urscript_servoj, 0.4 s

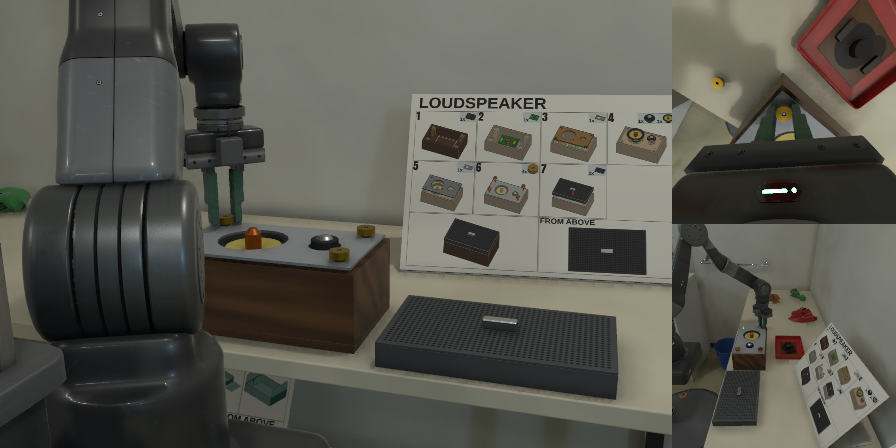R joints -26 36 88 0 56 -20, 522 156 123, 0 0 -100, 72 -69 0, 22. Torso joints 411. Base. Camera -392 -328 381, 91 32 -26, 32 -95 -1
servoj([-0.4592, 0.6257, 1.5381, -0.0012, 0.9765, -0.3429])
rq_move(204)
set_torso([0.411])
set_base([0.000, 0.000, 0.0000])

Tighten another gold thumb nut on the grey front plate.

servoj([-0.4590, 0.6267, 1.5357, -0.0011, 0.9803, 0.4973])
rq_move(255)
set_base([0.000, 0.000, 0.0004])
